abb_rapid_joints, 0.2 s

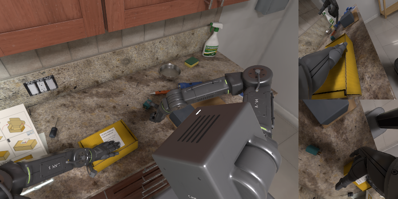R joints 110 60 -125 124 66 -46 -117, 509 -201 157, 87 25 -42, -44 5 -90, 61, tips 12 -10 103, 13 89 104, 5 37 62, -9 34 56, -18 33 50. L joints 104 33 -140 107 -58 9 149, 450 75 51, -6 -6 -100, -34 94 -3, 27, tips 46 -87 62, 22 -121 80, 7 -133 80, -15 -124 77, -34 -103 72. Torso joints 835. Base. Camera 42 165 868, 55 -42 -73, -57 -82 4
T_ROB_R: MoveAbsJ [109.5,59.9,-125.5,123.8,66.2,-46.3,-116.6], vmax, fine, tool0;
T_ROB_R: g_MoveTo 60.7;
T_ROB_R: Set_thumb [12.3,-10.3,103.3];
T_ROB_R: Set_index [12.6,89.1,103.5];
T_ROB_R: Set_middle [5.1,37.0,61.8];
T_ROB_R: Set_ring [-8.6,33.7,55.7];
T_ROB_R: Set_little [-17.6,33.0,50.2];
T_ROB_L: MoveAbsJ [103.9,33.4,-140.1,106.8,-57.7,9.0,148.8], vmax, fine, tool0;
T_ROB_L: g_MoveTo 27.2;
T_ROB_L: Set_thumb [46.5,-87.5,62.4];
T_ROB_L: Set_index [22.0,-121.3,80.0];
T_ROB_L: Set_middle [7.5,-133.2,79.9];
T_ROB_L: Set_ring [-15.4,-124.3,76.9];
T_ROB_L: Set_little [-33.7,-103.0,72.0];
Set_torso [835.1];
Set_base [0.0,0.0,0.0];

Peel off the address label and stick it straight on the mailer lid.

T_ROB_R: MoveAbsJ [109.4,59.7,-125.5,123.0,66.8,-46.0,-117.2], vmax, fine, tool0;
T_ROB_R: Set_thumb [12.3,-9.8,103.2];
T_ROB_R: Set_index [12.6,88.5,104.0];
T_ROB_R: Set_middle [5.1,36.9,61.6];
T_ROB_R: Set_ring [-8.7,33.7,55.6];
T_ROB_R: Set_little [-17.3,33.0,50.4];
T_ROB_L: MoveAbsJ [104.3,30.0,-141.4,104.7,-56.6,11.4,150.7], vmax, fine, tool0;
T_ROB_L: g_MoveTo 11.8;
T_ROB_L: Set_thumb [45.9,-87.8,62.4];
T_ROB_L: Set_index [23.0,-119.4,83.0];
T_ROB_L: Set_middle [0.2,-119.6,94.0];
T_ROB_L: Set_ring [-15.7,-118.2,84.5];
T_ROB_L: Set_little [-33.7,-102.9,71.8];
Set_base [-0.1,0.1,0.0];
